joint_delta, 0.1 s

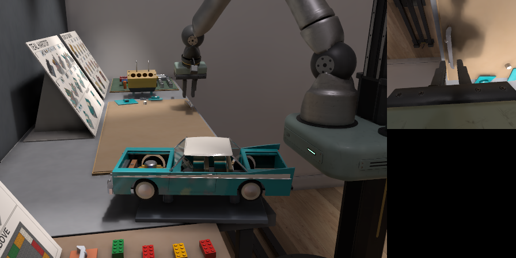R joints 52 28 10 115 -40 29 -102, 374 -392 56, 1 -34 -94, 100 4 0, 22. Torso joints 457. Base. Camera 581 886 323, -17 -94 -30, -98 17 0

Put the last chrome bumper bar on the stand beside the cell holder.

R482512479508477479531500 B500500500
